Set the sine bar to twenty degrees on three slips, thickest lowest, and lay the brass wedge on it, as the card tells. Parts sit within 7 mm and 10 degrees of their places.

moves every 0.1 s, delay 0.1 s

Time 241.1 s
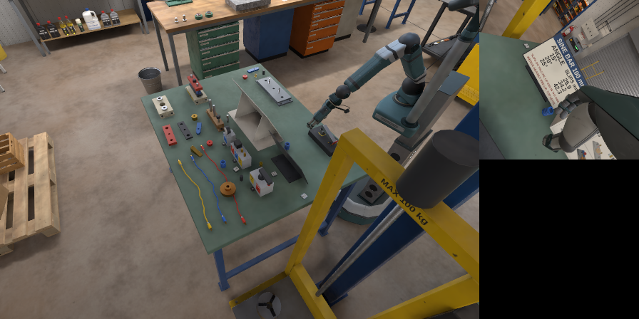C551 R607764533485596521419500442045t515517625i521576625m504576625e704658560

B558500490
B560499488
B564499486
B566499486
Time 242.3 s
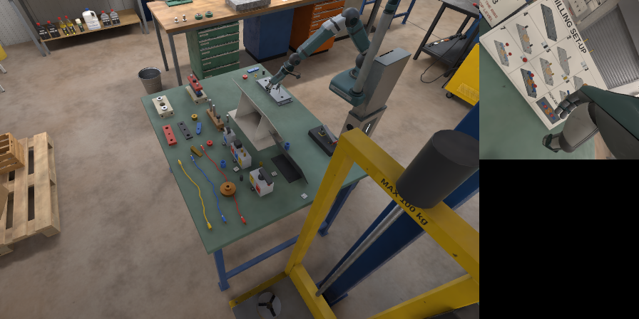C551 R553764620487597523412500452045t515517625i521576625m504576625e654658633

B579499483
B579499483
B579499483
B579499484
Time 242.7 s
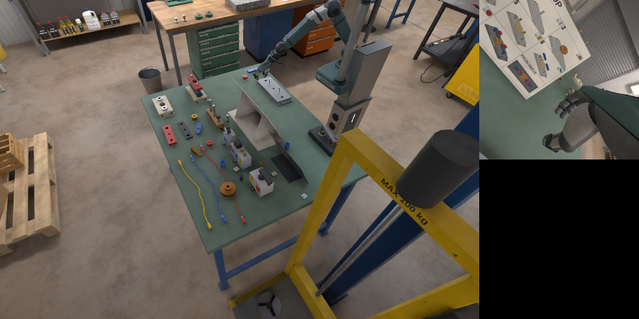C551 R536764656489597524410500456045t515517625i521576625m504576625e637658664

B578499484
B577498483
B576498483
B575499485
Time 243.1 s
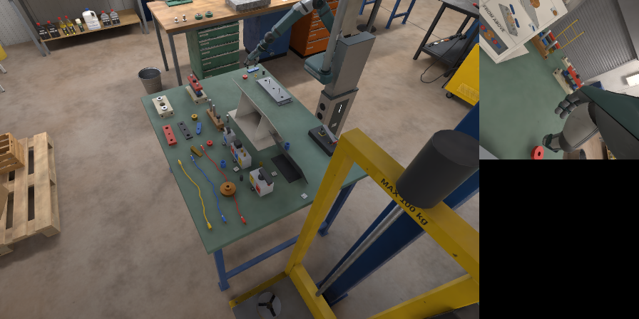C551 R520764693490597524408500461045t515517625i521576625m504576625e621658696

B574499487
B572499485
B570499485
B568499486
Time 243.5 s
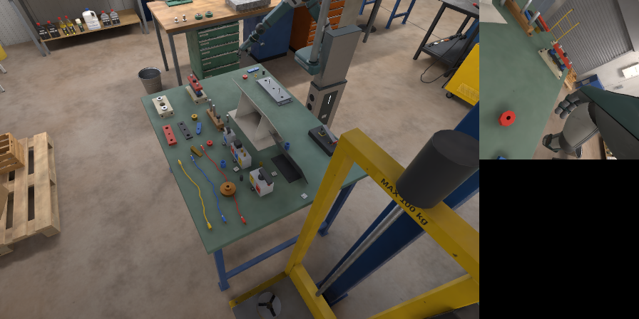C551 R506764727491597524406500465045t515517625i521576625m504576625e608658726

B566499486
B564499487
B561499488
B558499489
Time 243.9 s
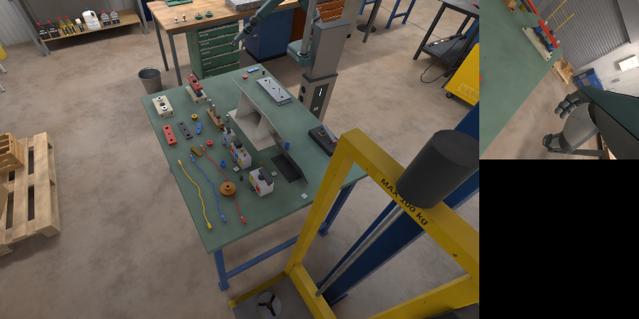C551 R496764758492597525405500469045t515517625i521576625m504576625e597658754

B555499489
B552499490
B548499491
B545499492
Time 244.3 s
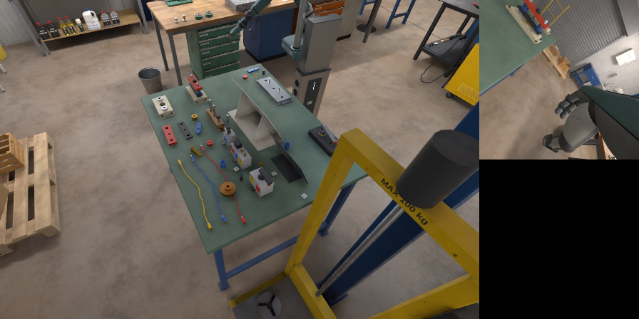C551 R487764788493597525404500472045t515517625i521576625m504576625e587658782

B541500492
B538500493
B533500493
B529500493
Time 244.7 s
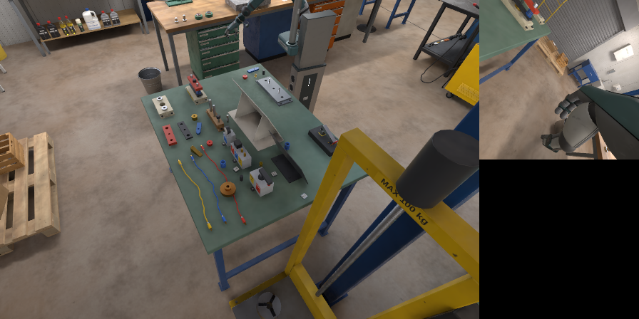C551 R482764806493597525403500474045t515517625i521576625m504576625e582658799

B525500494
B522500495
B517500496
B513500497
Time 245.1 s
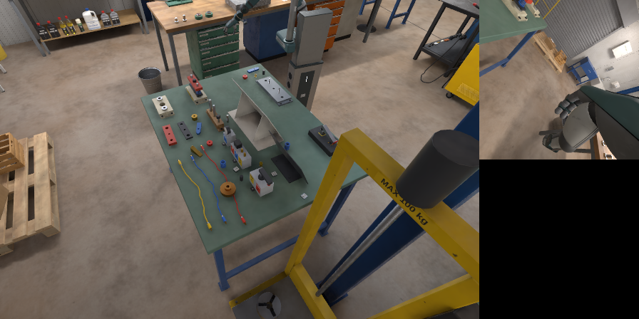C551 R480764816494597525403500475045t515517625i521576625m504576625e580658807

B508500497
B504500498
B503500500
B506500505
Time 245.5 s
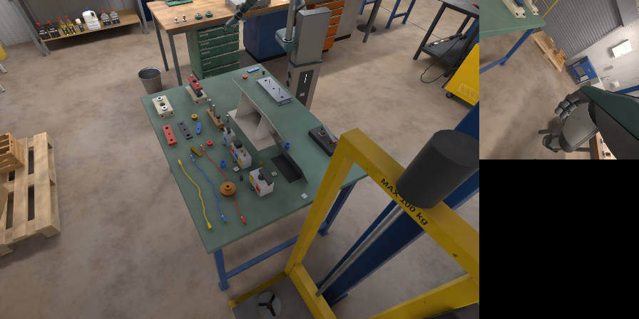C551 R479764820494597525403500476045t515517625i521576625m504576625e578658810

B511500512
B516500519
B522500526
R500500500 B527501532
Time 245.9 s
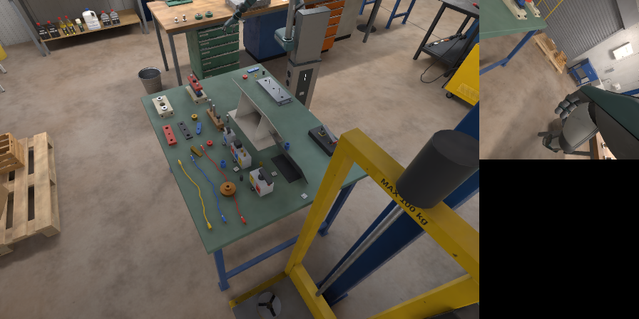C551 R476764819493597525404500472045t515517625i521576625m504576625e577658813

R500500500 B533501538
B538501543
B542502547
R499500500 B546502553
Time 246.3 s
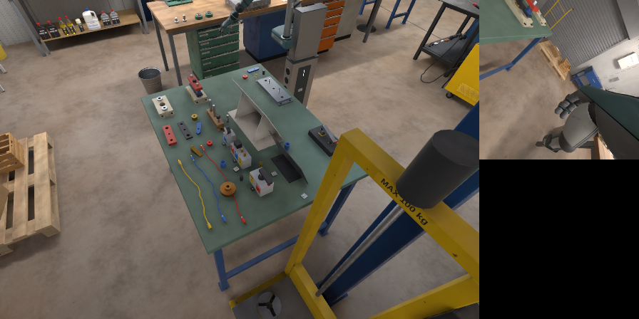C551 R469764815490597524408500462045t515517625i521576625m504576625e570658819

B551503557
B555503561
B558504565
B562504569
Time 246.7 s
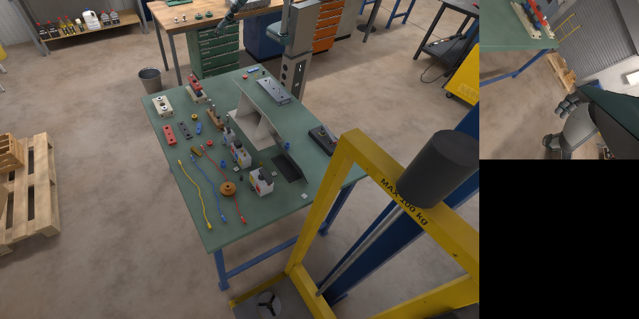C551 R458764805486597522417500445045t515517625i521576625m504576625e555658830

R501500499 B566505573
B568505574
B570505577
R500500499 B572505579
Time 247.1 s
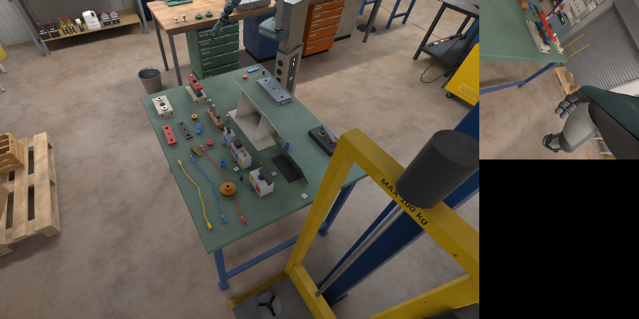C551 R448764792481597518431500428045t515517625i521576625m504576625e537658838

B574506582
B576506583
B577506583
B577506584
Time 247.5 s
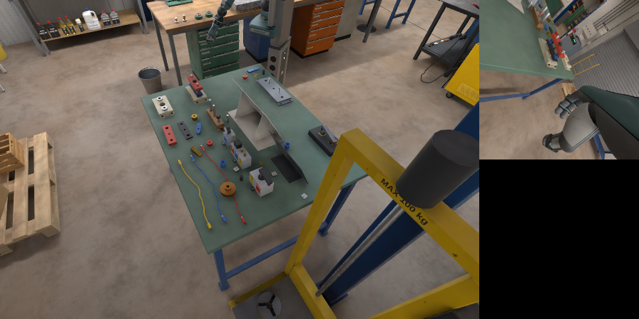C551 R440764776477597513451500413045t515517625i521576625m504576625e515658842

B577507585
B577507585
B577507583
B575506581
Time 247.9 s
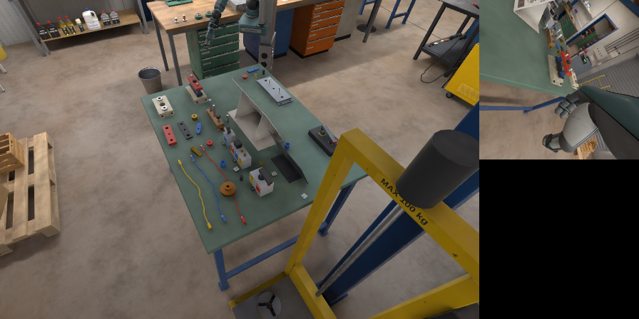C551 R437764760475597508471500404045t515517625i521576625m504576625e498658841

B574506579
B572506578
B571506577
B568506574
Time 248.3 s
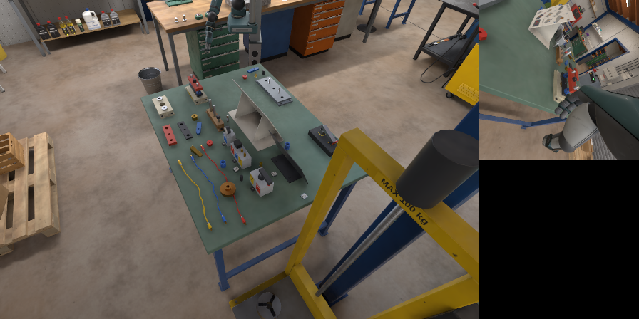C551 R437764742474597501495500400045t515517625i521576625m504576625e477658836

B565505570
B562505566
B559504562
R500500500 B555504558
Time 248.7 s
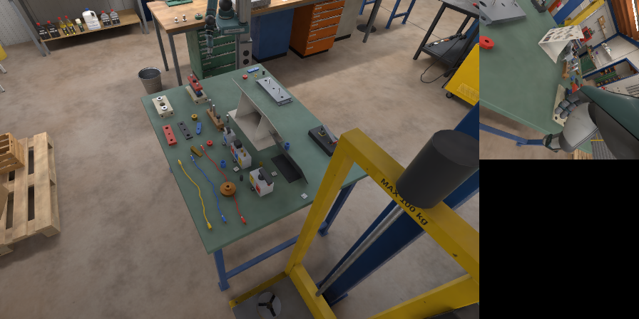C551 R440764727474597496516500401045t515517625i521576625m504576625e459658827

B550504553
B546503549
B542503541
R499500500 B537502536
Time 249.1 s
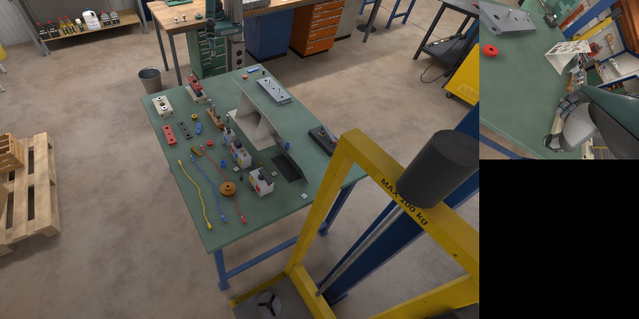C551 R446764715475597491534500406045t515517625i521576625m504576625e446658815

B532502530
B527501524
B522501518
R499500501 B517501513
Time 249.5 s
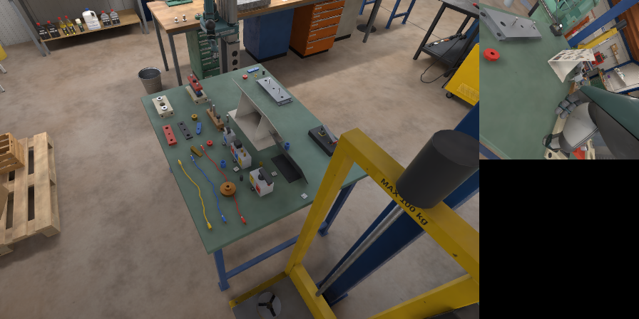C551 R449764709476597489541500409045t515517625i521576625m504576625e441658810

B512501509
B506501504
B502501501
B504501501
